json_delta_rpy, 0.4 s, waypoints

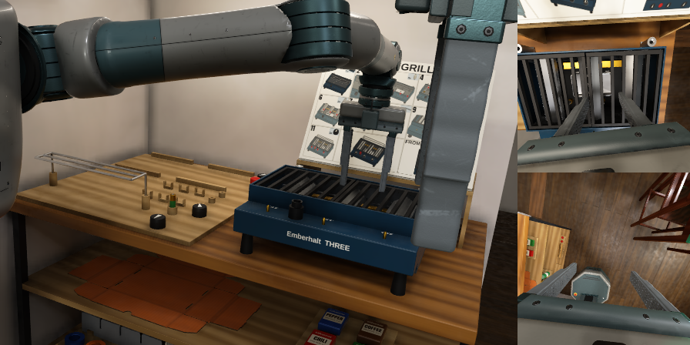R 668 -95 361, 0 0 -100, 0 -100 0, 128. L 568 614 162, 0 0 -100, 100 -3 0, 71. Base. Camera 644 -469 468, -26 92 -27, 95 29 8

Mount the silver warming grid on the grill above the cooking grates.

{"right": {"position": {"x": 0.2, "y": 0.3, "z": 0.0}, "rotation": {"roll": 0.1, "pitch": -0.1, "yaw": 0.0}}, "left": {"position": {"x": -161.7, "y": -5.1, "z": 0.5}, "rotation": {"roll": 0.2, "pitch": 0.4, "yaw": 19.8}}}
